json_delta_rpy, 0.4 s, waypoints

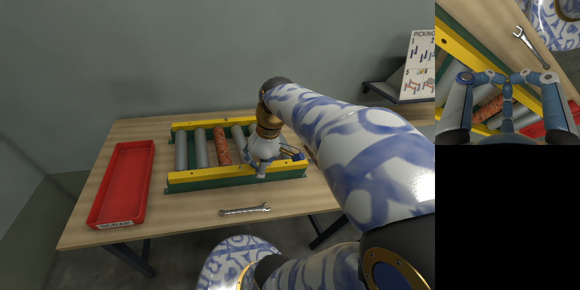R 337 -32 123, 0 1 -100, -26 97 1, 8, tips 0 -12 132, 11 6 132, -10 6 132. Base. Camera 21 139 557, 71 -10 -70, -14 -99 0

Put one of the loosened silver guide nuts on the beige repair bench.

{"arm": {"position": {"x": -27.9, "y": -38.6, "z": -2.4}, "rotation": {"roll": -0.1, "pitch": 0.0, "yaw": -39.3}, "grip": 0.00, "thumb": {"thumb_x": 0.0, "thumb_y": 11.0, "thumb_z": -7.0}, "index": {"index_x": -17.0, "index_y": -8.0, "index_z": -14.9}, "middle": {"middle_x": 15.0, "middle_y": -10.0, "middle_z": -13.0}}, "base": {"forward": 0.2, "left": -0.4, "turn_left": 0.0}}
